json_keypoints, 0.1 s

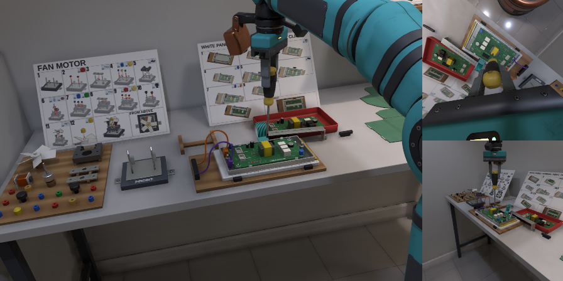R 621 187 260, 0 1 -100, -87 50 0, 31. Camera -210 266 566, 86 9 -50, 5 -100 -8
{"arm": {"points": [621.0, 186.4, 380.0, 643.2, 174.6, 260.0, 599.0, 199.9, 260.1]}}

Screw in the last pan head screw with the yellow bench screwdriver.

{"arm": {"points": [642.8, 156.3, 379.7, 654.5, 156.3, 259.8, 634.3, 155.9, 259.6]}}
